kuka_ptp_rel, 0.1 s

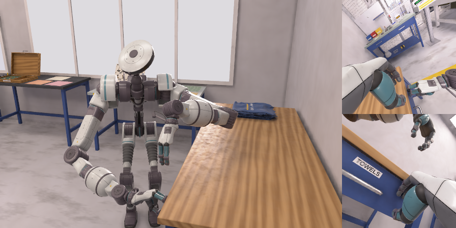R joints 73 25 -60 79 -17 17 62, 825 130 692, 42 71 -57, 30 49 82, 42, tips 21 26 153, 30 88 154, 6 90 154. L joints 105 47 -61 112 57 -83 45, 768 137 948, 0 0 -100, -97 24 0, 43, tips 21 -26 153, 30 -89 154, 6 -89 155. Torso joints 323. Base. Camera 2015 41 1587, -95 9 -31, 10 100 0

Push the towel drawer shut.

R: PTP_REL {A1 0.15, A2 -0.17, A3 -0.06, A4 -0.24, A5 0.00, A6 0.02, A7 0.03}
R: GRIP(43.6)
L: GRIP(42.4)
SET_base({forward -0.1, left -0.2, turn_left -0.05})
